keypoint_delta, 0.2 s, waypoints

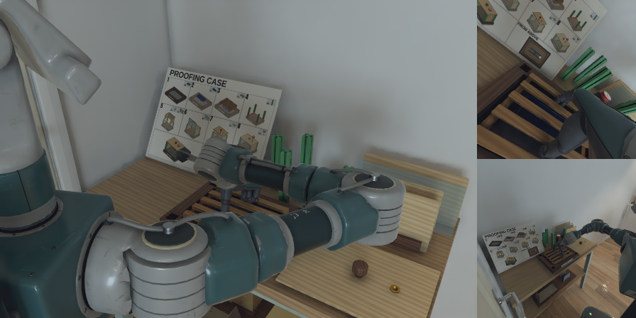R -11 605 826, -1 100 1, 54 0 84, 87, tips 16 -4 124, 24 98 125, 7 98 125, -10 43 56, -22 42 51. Base. Camera 662, -1 49 87, 100 1 0

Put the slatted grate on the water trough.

R500489500497500497502500504t500500500i500500500m500502500r500500501l501498502 B500500500
